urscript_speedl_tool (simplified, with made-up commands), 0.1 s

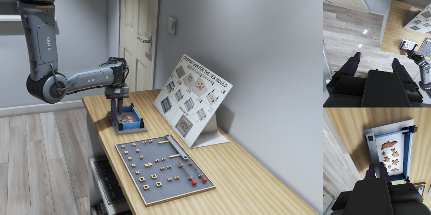R -152 603 1156, 0 100 0, 94 0 34, 17. L -208 110 1576, 0 100 0, 40 0 -92, 94. Base. Camera 665, 3 44 90, 100 -8 0

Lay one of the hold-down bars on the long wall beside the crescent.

right: speedl(in_tool([0.000, -0.001, 0.028, 0.00, 0.00, 0.00]), a=5)
right: rq_move(255)
left: speedl(in_tool([0.000, 0.000, 0.000, 0.00, 0.00, 0.00]), a=5)
left: rq_move(0)
set_base([0.000, 0.000, 0.00])
